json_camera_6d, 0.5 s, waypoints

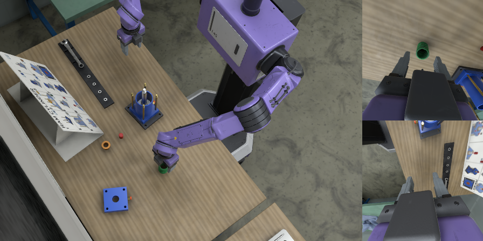R -192 -284 1677, -8 41 91, -77 55 -32, 52. L -65 162 1677, -9 41 91, -68 -69 25, 64. Base. Camera 1688, 9 -41 -91
{"right": {"position": [-0.192, -0.284, 1.677], "rotation": [0.633, 0.727, -0.267, -0.770, 0.553, -0.320], "gripper": 0.052}, "left": {"position": [-0.065, 0.162, 1.677], "rotation": [-0.728, 0.596, -0.337, -0.680, -0.691, 0.245], "gripper": 0.064}, "base": [0.000, 0.000, 0.000]}

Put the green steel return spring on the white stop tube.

{"right": {"position": [-0.192, -0.284, 1.676], "rotation": [0.633, 0.727, -0.267, -0.770, 0.553, -0.320], "gripper": 0.052}, "left": {"position": [-0.068, 0.173, 1.703], "rotation": [-0.728, 0.596, -0.337, -0.680, -0.691, 0.245], "gripper": 0.064}, "base": [0.000, 0.000, 0.000]}
